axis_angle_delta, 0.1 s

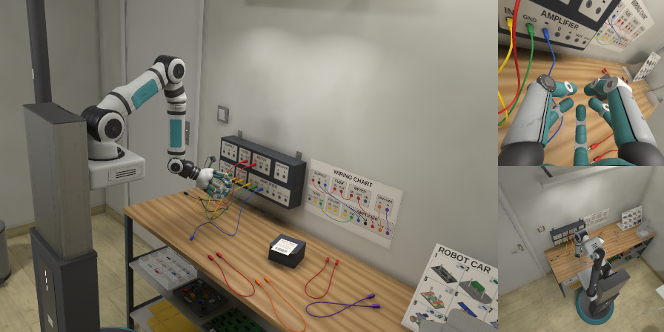R 591 -78 972, 68 -59 -43, -72 -63 -28, 27, tips 0 -24 143, 20 -6 142, 12 17 142, -12 16 142, -20 -6 142. Base. Camera -532 -1284 1688, 68 65 -34, 72 -69 9

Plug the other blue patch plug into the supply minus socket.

position: -1.2 0.2 0.0; rotation: 0.08 0.09 -0.99 13.1; gripper: 2.7; thumb: 0.0 0.3 0.0; index: -0.5 0.1 -0.1; middle: -0.3 -0.4 -0.1; ring: 0.3 -0.4 -0.1; little: 0.5 0.2 -0.1
base: 0.0 0.0 0.0
